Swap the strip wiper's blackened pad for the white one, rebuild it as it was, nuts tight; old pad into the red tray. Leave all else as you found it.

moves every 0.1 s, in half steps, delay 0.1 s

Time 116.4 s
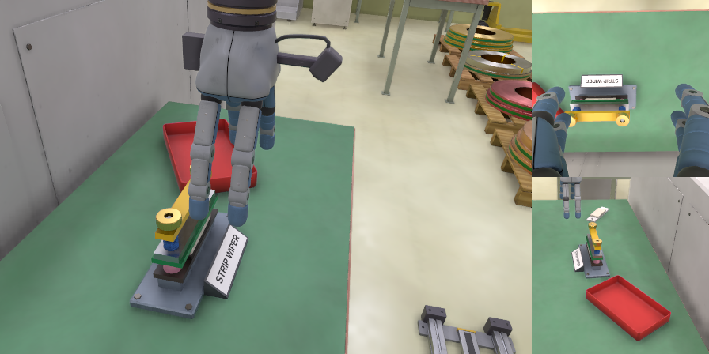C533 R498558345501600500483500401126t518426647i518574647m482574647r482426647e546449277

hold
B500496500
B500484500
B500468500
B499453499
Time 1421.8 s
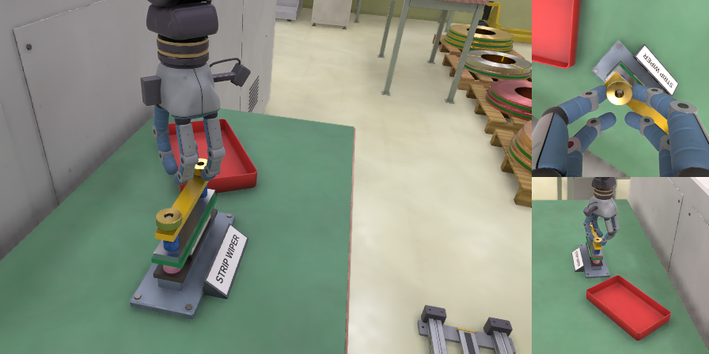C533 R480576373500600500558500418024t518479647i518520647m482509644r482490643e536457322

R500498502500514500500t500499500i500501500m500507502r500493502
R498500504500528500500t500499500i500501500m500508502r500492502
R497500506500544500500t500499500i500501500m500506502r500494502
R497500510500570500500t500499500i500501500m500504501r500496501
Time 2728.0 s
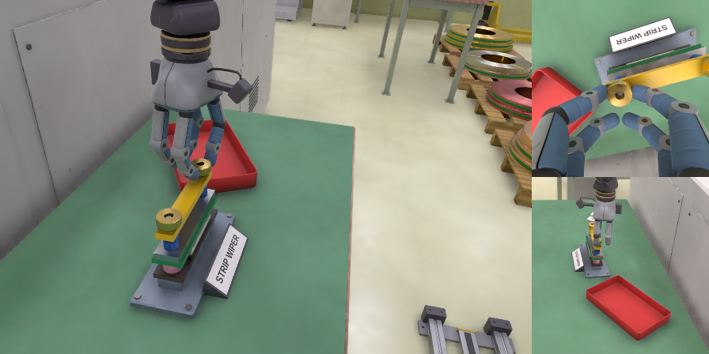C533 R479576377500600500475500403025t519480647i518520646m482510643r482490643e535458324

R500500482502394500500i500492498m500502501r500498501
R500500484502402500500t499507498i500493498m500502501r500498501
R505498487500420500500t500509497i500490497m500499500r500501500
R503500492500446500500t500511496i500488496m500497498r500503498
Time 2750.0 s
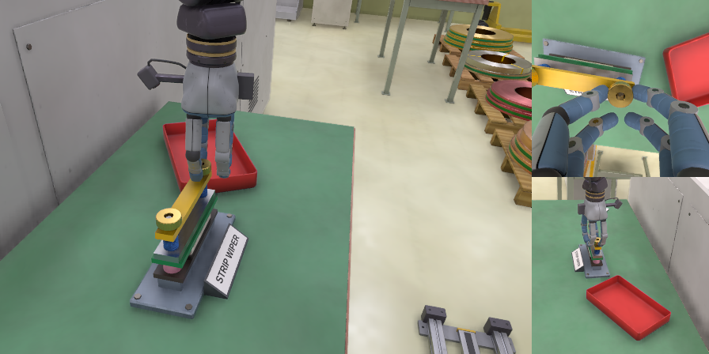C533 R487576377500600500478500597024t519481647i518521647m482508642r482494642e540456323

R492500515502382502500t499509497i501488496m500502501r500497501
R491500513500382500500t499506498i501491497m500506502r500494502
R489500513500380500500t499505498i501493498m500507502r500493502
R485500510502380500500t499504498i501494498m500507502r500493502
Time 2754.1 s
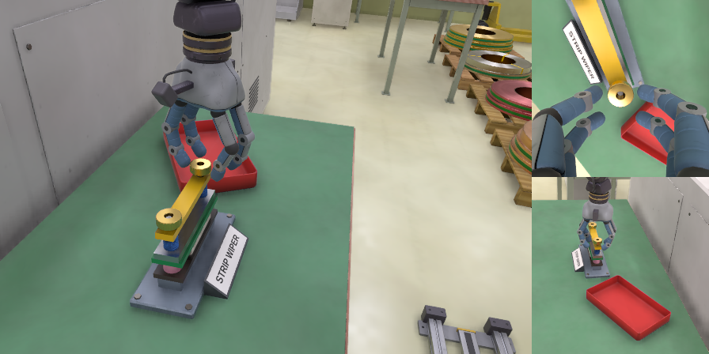C533 R486576379500600500425500566040t518472647i518528646m482527646r482472647e539456324

R507500489500590500500
R503500494500548500500
hold
hold
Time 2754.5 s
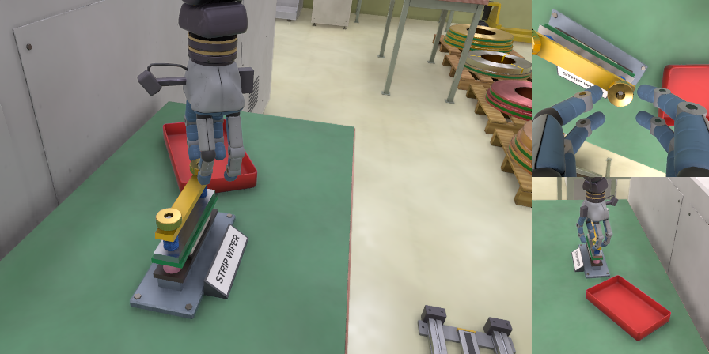C533 R487576377500600500467500594040t518472647i518528646m482527646r482472647e540455323

hold
Rt500504500i500497500m500497500r500504500
Rt500506500i500493500m500496500r500505500
Ri500490500r500505500
Rt500506500i500495500m500496500r500505500
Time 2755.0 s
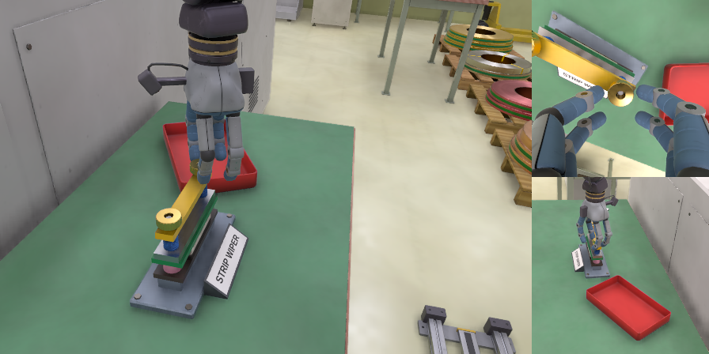C533 R487576377500600500466500594032t518476647i518524646m482525646r482475647e540455323

Rt500505500i500501500m500496500r500505500
Ri500501500m500496501r500505500
Rt500500499m500496501
Rt500505498i500493498m500496499r500505498
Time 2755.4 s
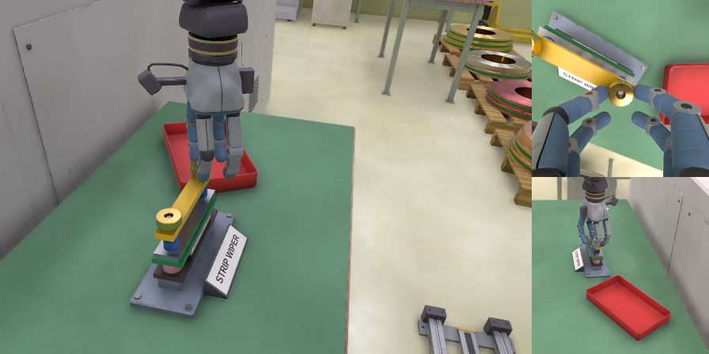C533 R488576377500600500466500594028t518480647i518524647m482521647r482481647e540455323

Rt500509497i500486496m500490496r500510496
Rt500513496i500481494m500486494r500515494
R500500502500496500500r500512495
R500500502500486500500t500514495i500482494r500508497
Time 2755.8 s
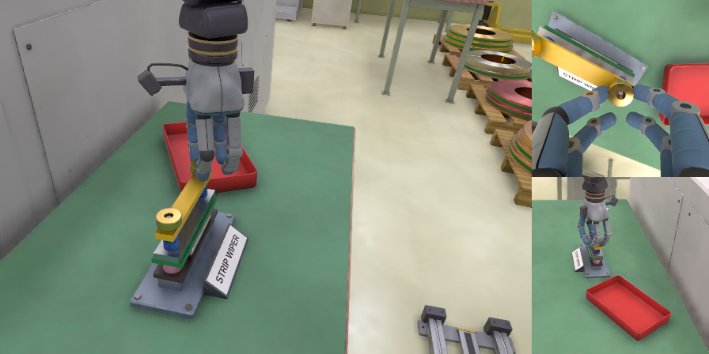C533 R487576377500600500466500594024t519481646i518521646m482510643r482492642e540456323

R498500504500470500500t500512496i500484495m500498500r500502500
R497500506500450500500t500511497i500486496m500501501r500500501
R493500511500426500500t499509497i500487496m500502501r500498501
R489500511502402500500t499508497i500490497m500504501r500496501
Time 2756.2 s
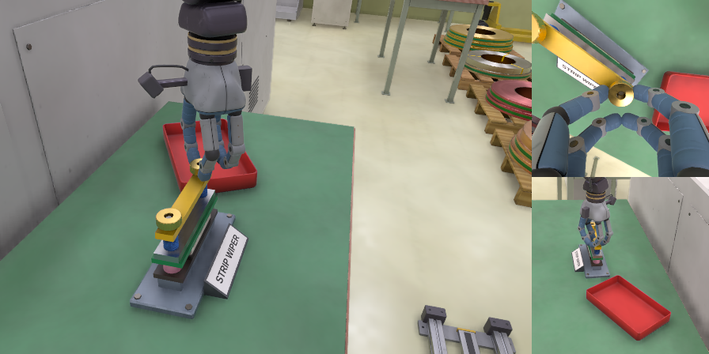C533 R487576378500600500443500582024t519481647i518521646m482508643r482494642e539456324

R485500510502388500500t499506498i500492498m500506502r500494502
R483500508502382500500t499505498i500494498m500506502r500494502
R483500508502382500500i500495499m500505502r500495502
R482500504502382500500t499507498i500493498m500501500r500499500
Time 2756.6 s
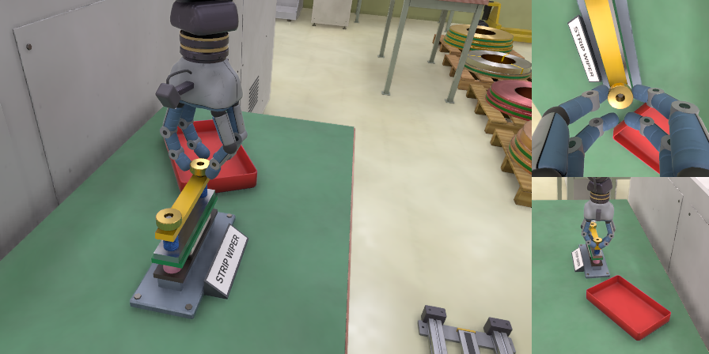C533 R484576380500600500402500519025t519480647i518521646m482514645r482488644e537458325

R482498500500382502500t499511496i500490497m500496498r500504498
R483500494500382502500t500513496i500487496m500492497r500507497
R485500490502382500500t500510497i501490497m500497499r500503499
R485500490502382500500i501489497m500498500r500502500
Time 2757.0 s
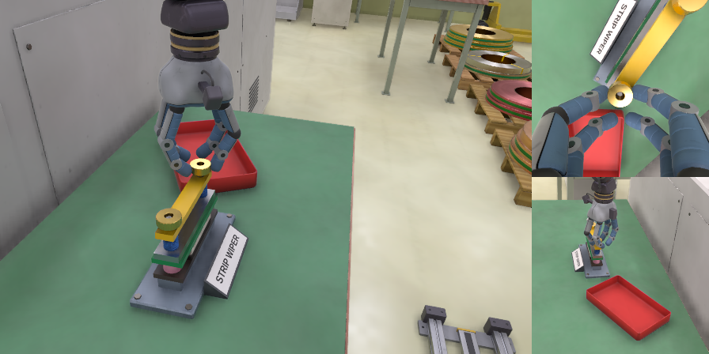C533 R481576379500600500419500441024t519480647i518520646m482510643r482491643e536458325

R488500483500382500500
R490498483500384502500i501490497m500501500r500499500
R494500483502384502500t499508497i501492498m500503501r500498501
R500500482502382502500t499507498i501494499m500505502r500495502
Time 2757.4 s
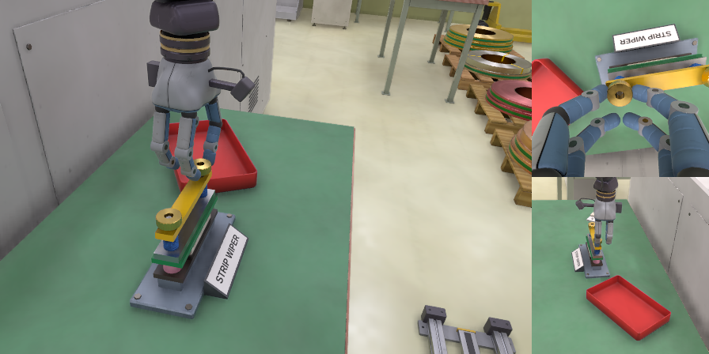C533 R479576377500600500478500402024t520480647i518520647m482510643r482492643e535458324

R500500482500394500500t499506498i501496499m500505502r500495502
R502500486500416500500i501496498m500504501
R503500490500444500500t499506498i501496498r500497500
Ri501495498r500499500
